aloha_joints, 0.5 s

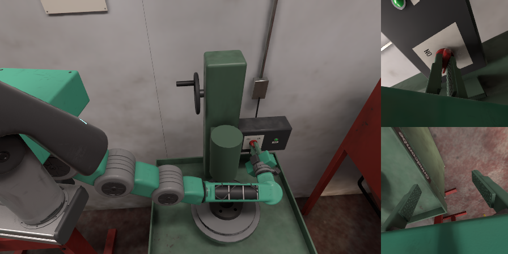R joints -32 -5 39 75 53 -139 85, 403 14 181, 0 0 -100, 0 -100 0, 104. L joints 14 41 2 34 56 105 -64, 545 616 278, -17 98 0, -69 -12 -71, 11. Torso joints 423. Base. Camera 383 -106 1034, -11 72 -68, 99 12 -3
[0.237, 0.720, 0.032, 0.594, 0.982, 1.824, -1.123, 0.10, -0.556, -0.093, 0.675, 1.316, 0.932, -2.433, 1.488, 1.00, 0.423, 0.000, 0.000, 0.000]

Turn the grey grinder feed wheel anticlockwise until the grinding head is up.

[0.238, 0.720, 0.032, 0.598, 0.984, 1.823, -1.098, 0.42, -0.557, -0.091, 0.674, 1.314, 0.931, -2.432, 1.488, 1.00, 0.423, 0.000, 0.000, 0.000]
